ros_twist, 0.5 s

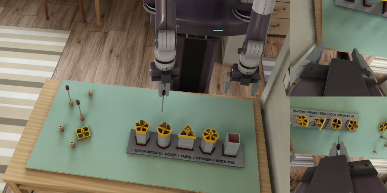R 489 -117 1115, 12 2 -99, 26 -97 1, 12. L 371 176 1037, 0 0 -100, 0 -100 0, 94. Base. Camera 1284 -67 2018, -64 -9 -76, -14 99 0

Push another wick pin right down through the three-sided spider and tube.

right_twist: {linear: {x: 0.079, y: 0.172, z: 0.013}, angular: {x: 0.00, y: 0.00, z: 0.00}}
right_gripper: {position: 0.000}
left_twist: {linear: {x: 0.000, y: 0.001, z: 0.000}, angular: {x: 0.00, y: 0.00, z: 0.00}}
left_gripper: {position: 0.094}
cmd_vel: {linear: {x: 0.000, y: 0.000}, angular: {z: 0.000}}
